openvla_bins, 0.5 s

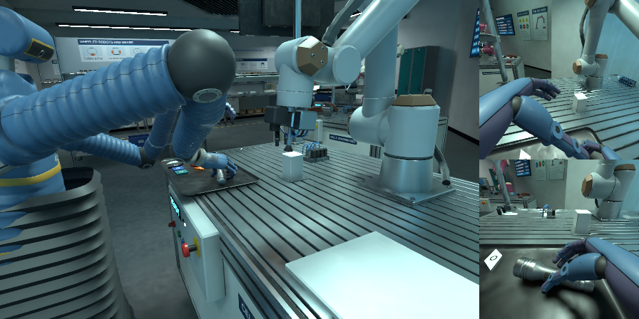R -80 57 1091, 6 55 84, 99 -11 0, 46, tips 15 14 145, 23 75 142, 6 75 143, -10 71 137. L -86 -164 1097, 50 77 -40, -84 33 -43, 116, tips 15 27 139, 23 -111 142, 6 -111 142, -11 -111 137. Camera 367, -5 -96 -26

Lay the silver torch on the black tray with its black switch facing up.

126 109 110 128 128 128 135 128 122 127 128 133 128 128 133 128 128 131 128 128 128 128 128 128 128 255 128 128 128 128 128 128 128 128 128 128 128 128
